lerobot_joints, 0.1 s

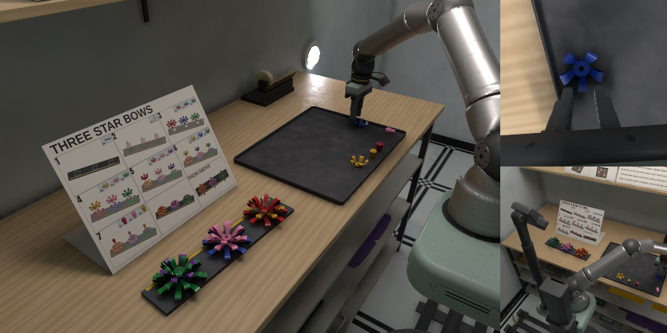R joints 50 52 14 75 -14 55 -28, 514 -418 848, 0 0 -100, 8 100 0, 24. Torso joints 494. Camera 50 863 1455, 49 -68 -53, -81 -59 0
{"j1.pos": 49.7, "j2.pos": 52.0, "j3.pos": 14.2, "j4.pos": 75.1, "j5.pos": -13.9, "j6.pos": 54.7, "j7.pos": -27.9, "grip.pos": 22, "t1.pos": 494.4}

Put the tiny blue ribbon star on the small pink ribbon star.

{"j1.pos": 49.5, "j2.pos": 53.0, "j3.pos": 13.9, "j4.pos": 75.3, "j5.pos": -14.1, "j6.pos": 53.4, "j7.pos": -27.8, "grip.pos": 22, "t1.pos": 494.4}
